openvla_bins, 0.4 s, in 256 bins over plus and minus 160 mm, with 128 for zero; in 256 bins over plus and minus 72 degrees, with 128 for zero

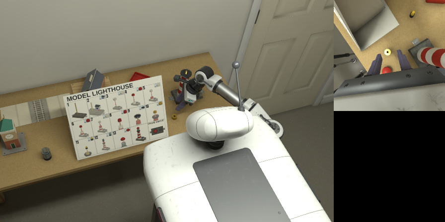R 54 -33 1863, -47 53 71, 2 -79 61, 43. Base. Camera 1548, 7 -60 -79

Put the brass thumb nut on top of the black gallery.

124 152 145 128 127 129 99 128 128 128
